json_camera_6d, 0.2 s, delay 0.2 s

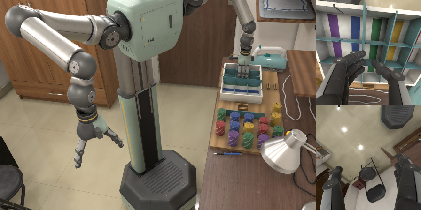R -196 153 954, 7 78 62, 76 -44 47, 126, tips 0 -75 145, 23 74 147, 0 74 147, -23 74 147. L 532 -193 1822, 7 78 62, 24 -61 75, 14, tips 0 17 145, 23 -15 146, 0 -15 147, -23 -15 147. Base. Camera 1880, -7 -79 -61
{"right": {"position": [-0.196, 0.153, 0.954], "rotation": [-0.642, -0.438, 0.630, 0.764, -0.439, 0.473], "gripper": 0.126, "thumb": [0.000, -0.075, 0.145], "index": [0.023, 0.074, 0.147], "middle": [0.000, 0.074, 0.147], "ring": [-0.023, 0.074, 0.147]}, "left": {"position": [0.532, -0.193, 1.822], "rotation": [-0.968, -0.093, 0.233, 0.240, -0.613, 0.753], "gripper": 0.014, "thumb": [0.000, 0.017, 0.145], "index": [0.023, -0.015, 0.146], "middle": [0.000, -0.015, 0.147], "ring": [-0.023, -0.015, 0.147]}, "base": [0.000, 0.000, 0.000]}

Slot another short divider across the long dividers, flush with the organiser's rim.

{"right": {"position": [-0.196, 0.153, 0.954], "rotation": [-0.641, -0.437, 0.630, 0.764, -0.440, 0.472], "gripper": 0.126, "thumb": [0.000, -0.075, 0.145], "index": [0.023, 0.074, 0.147], "middle": [0.000, 0.074, 0.147], "ring": [-0.023, 0.074, 0.147]}, "left": {"position": [0.533, -0.177, 1.835], "rotation": [-0.968, -0.091, 0.233, 0.239, -0.614, 0.752], "gripper": 0.014, "thumb": [0.000, 0.017, 0.145], "index": [0.023, -0.015, 0.147], "middle": [0.000, -0.015, 0.147], "ring": [-0.023, -0.015, 0.147]}, "base": [0.000, 0.000, 0.000]}
